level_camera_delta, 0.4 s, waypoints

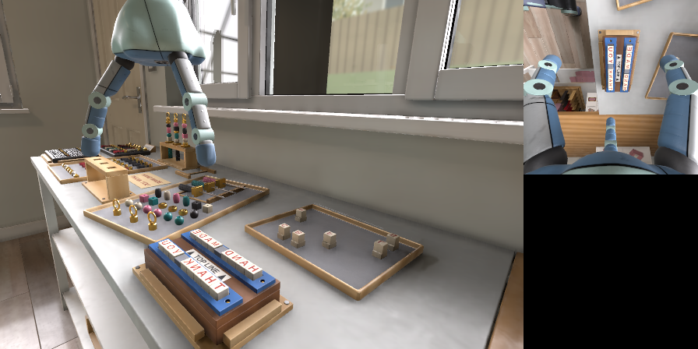R -110 48 326, 1 100 0, 97 -1 24, 142, tips 0 -82 146, 71 41 146, -71 41 147. Base. Camera 1003, 1 25 97, 100 -2 0

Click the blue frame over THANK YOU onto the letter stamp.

R492482508500500500500t500500500i500500500m500500500
